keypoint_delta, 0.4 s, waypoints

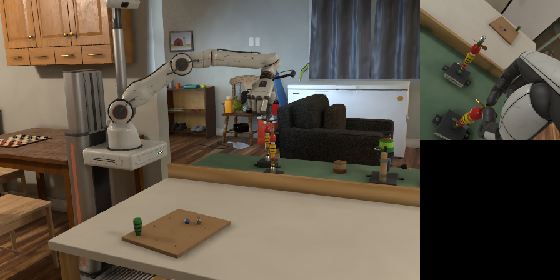R 242 325 1886, 0 100 -1, -43 -1 -90, 0, tips 25 52 154, 26 78 156, 9 64 89, -15 61 80, -31 60 72. Base. Camera 535, -1 21 98, 100 3 0

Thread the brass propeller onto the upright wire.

R499510504498500500498500500t501510495i502491497m500500501r500500500l501499501 B500500500
